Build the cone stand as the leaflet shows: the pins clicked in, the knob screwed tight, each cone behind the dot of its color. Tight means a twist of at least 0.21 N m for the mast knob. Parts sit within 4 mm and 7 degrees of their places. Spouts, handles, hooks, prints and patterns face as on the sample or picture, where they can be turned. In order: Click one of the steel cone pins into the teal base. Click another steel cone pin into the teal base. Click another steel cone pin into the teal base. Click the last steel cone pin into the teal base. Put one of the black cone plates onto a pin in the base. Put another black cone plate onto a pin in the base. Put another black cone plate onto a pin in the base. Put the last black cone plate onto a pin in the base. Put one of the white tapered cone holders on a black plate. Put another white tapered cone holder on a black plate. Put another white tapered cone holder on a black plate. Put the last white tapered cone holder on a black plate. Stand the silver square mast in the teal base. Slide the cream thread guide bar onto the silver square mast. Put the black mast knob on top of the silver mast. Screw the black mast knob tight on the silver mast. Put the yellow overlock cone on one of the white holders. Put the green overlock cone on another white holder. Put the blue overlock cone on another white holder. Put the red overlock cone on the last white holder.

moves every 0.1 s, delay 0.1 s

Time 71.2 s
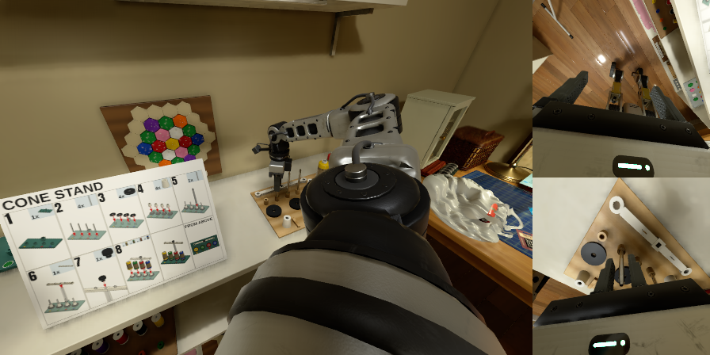C535 R511621396500600500521500598024e554536346 L417562223500600500541500591110e418497152 E434535

R500509500
R500504500
R500501500
hold
R500500500500500500476
hold
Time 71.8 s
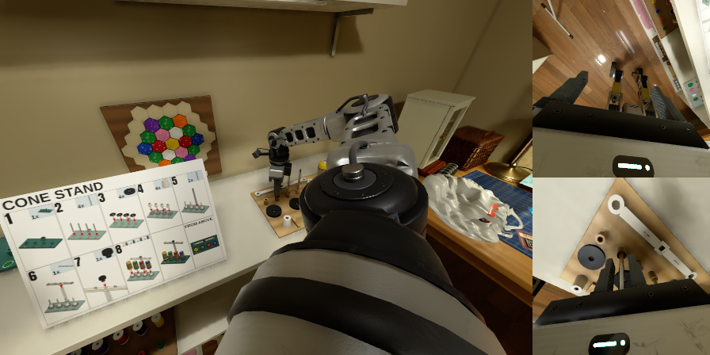C535 R511624396500600500521500598024e553537346 L417562223500600500541500591110e418497152 E434535

hold
hold
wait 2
R500492500
R500483500
R503476498
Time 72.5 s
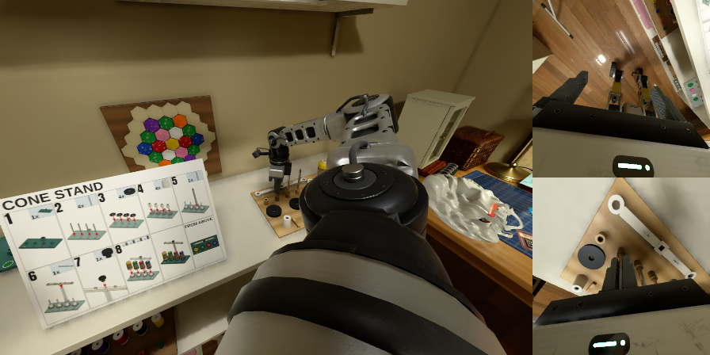C536 R511621396500600500521500598007e554536346 L417562223500600500541500591110e418497152 E434535

R505473496500501500500
R512475491500504500500
R518480487500505500500e525496485
R517487488500505500500
R511493491
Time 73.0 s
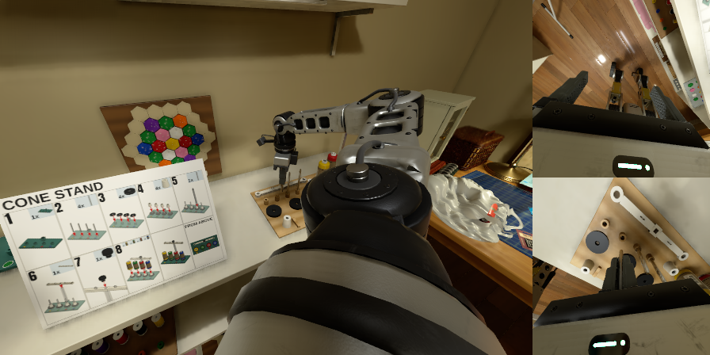C535 R517609392500600500526500597007e565534339 L417563223500600500541500591110e418497152 E434535

R506497496500502499500
hold
R500500500500500500500
hold
hold
B503500505
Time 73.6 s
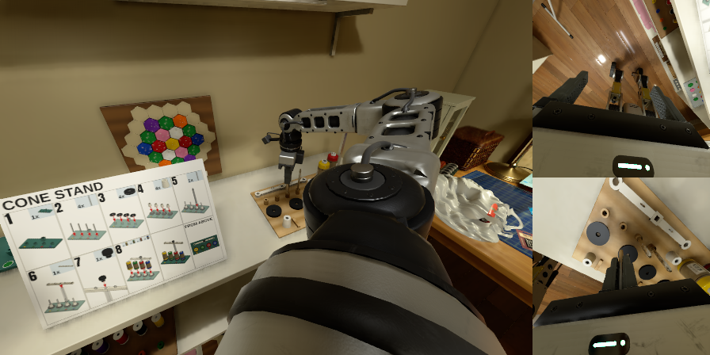C535 R519608390500600500528499596007e566533338 L417563223500600500541500591110e418497152 E434535

B508500515
B513500525
R498500500 B518501535
R498500500 B523501544
L499500499 B528501552
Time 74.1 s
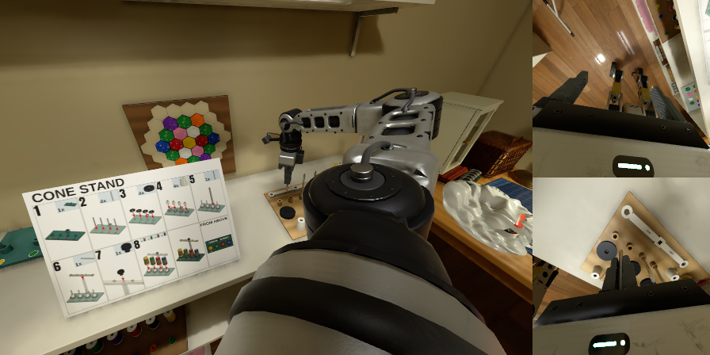C535 R519608390500600500528500596007e566533338 L417562223500600500541500591110e417497152 E434535

B531502559
B534502566
R499499500 B537502571
R499500500 B539503574
B540503576
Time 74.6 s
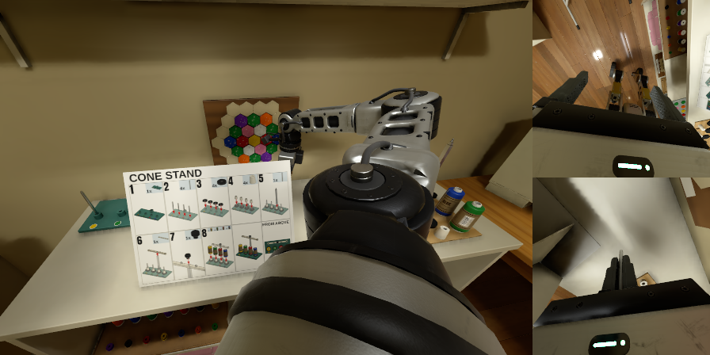C535 R519608390500600500528500596007e560533341 L417562223500600500541500591110e418497150 E434535

B541503578
L500500499 B541503578
B539503576
B537503572
L501500499 B536502568
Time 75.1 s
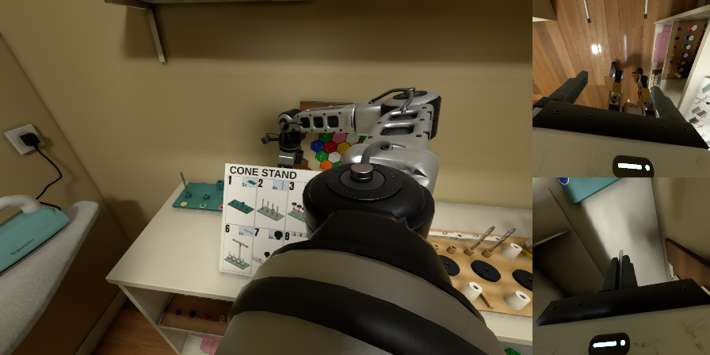C536 R519608390501600500528500596007e566533338 L417562223500600500541500591110e418497151 E434535

B533502563
B529501556
B525501548
B521501539
R501500500 B516501530
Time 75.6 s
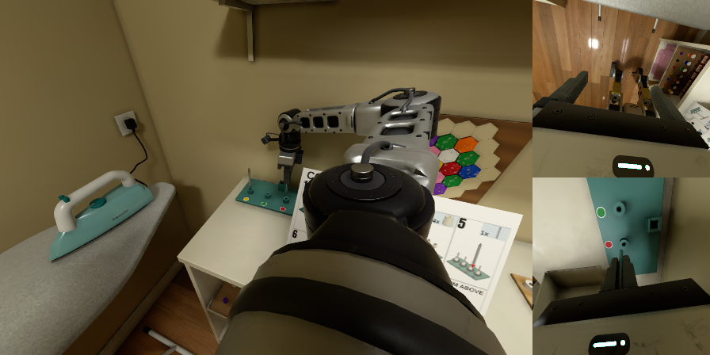C535 R519608390501600500528500596007e566533339 L417563223500600500541500591110e418497151 E434535

B510500520
R502499500 L501499501 B505500510
R503499500
hold
hold
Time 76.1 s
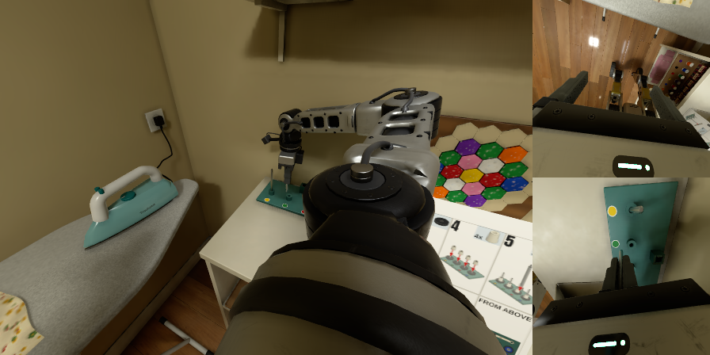C535 R519608390500600500528499596007e566533338 L417562223500600500541500591110e418497152 E434535

hold
R500501501
R502504503
R503507506500501500500
R504511510500502500500
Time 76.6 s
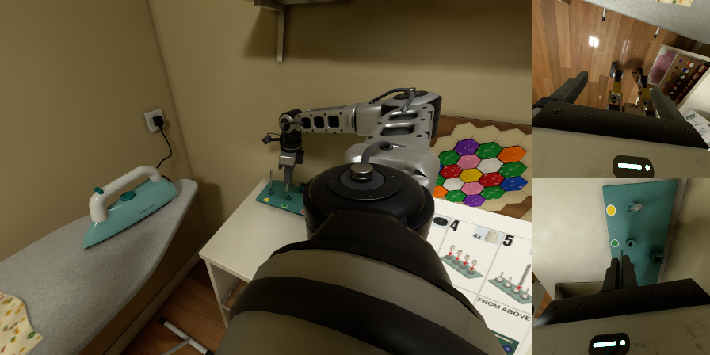C535 R520608391500600500528500596007e566533339 L417562223500600500541500591110e418497152 E434535

R505513512500502500500
R505511510500502500500
R503507507
R502503503
hold
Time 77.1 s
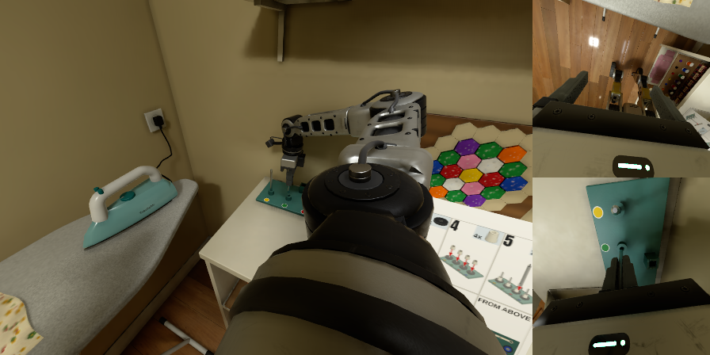C535 R522614396500600500531500595007e562534341 L417562223500600500541500591110e418497152 E434535

R500500500
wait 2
R500506500
R500511500
R501512500
R501511500
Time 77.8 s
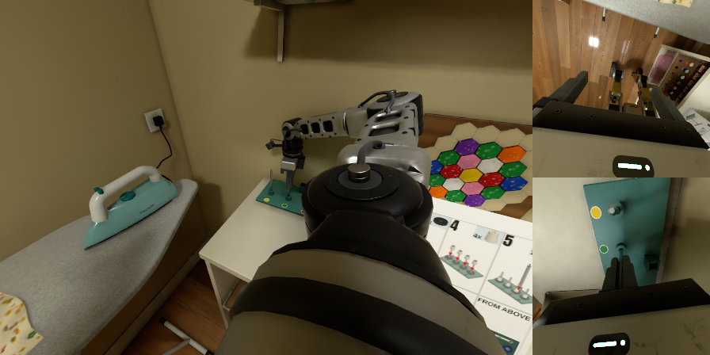C535 R522617396500600500531500595007e561534342 L417562223500600500541500591110e418497152 E434535

R500510499
R500511500
R500511500
R500511500
hold
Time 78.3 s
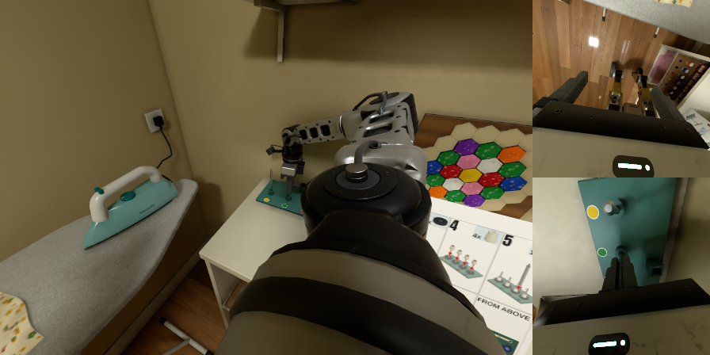C535 R522622396500600500532500595007e559535343 L417562223500600500541500591110e418497152 E434535

R500507500
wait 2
R500504500
R500501500500500500517
hold
R500500500
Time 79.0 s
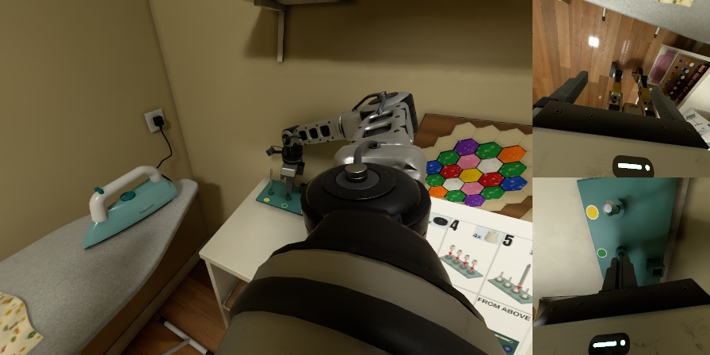C535 R522622396500600500532500595024e559535343 L417562223500600500541500591110e418497152 E434535

hold
R500498500
R500493500
R500485500
R500474500
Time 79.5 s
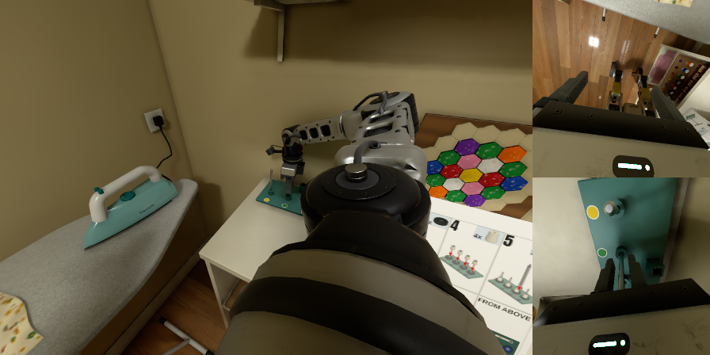C535 R522621396500600500532500595024e560535342 L417562223500600500541500591110e418497152 E434535

R500466500
R500461499e511499493
R498460496499499500500e510499492
R496466493499497500500e508499494
R495475490500495500500
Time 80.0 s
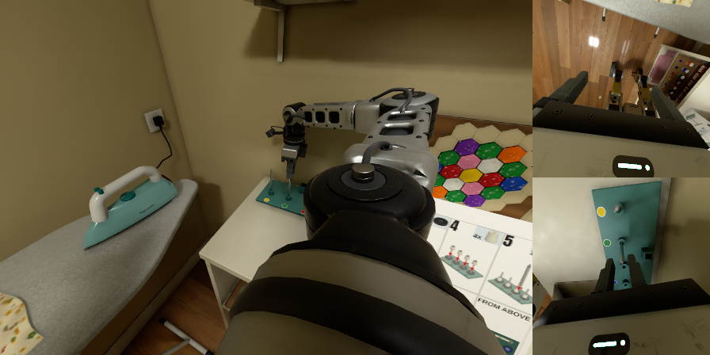C535 R522602395500600500531500595024e565533339 L417562223500600500541500591110e418497152 E434535

R494487489500495500500
R496497490499496500500
R497500495
R499500498500499500500
hold
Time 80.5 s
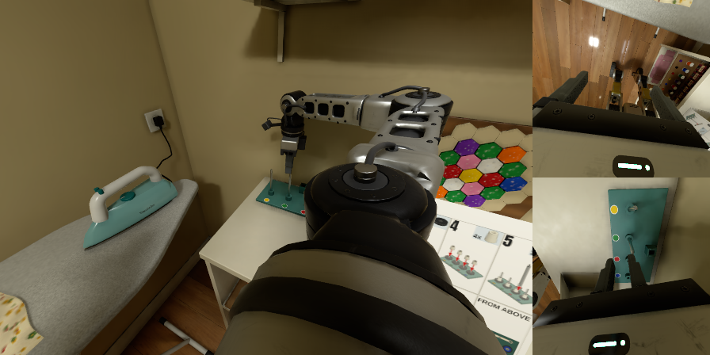C535 R520595390500600500524500597024e568533337 L417563223500600500541500591110e418497152 E434535

hold
hold
B497500495
B493500486
B489500476
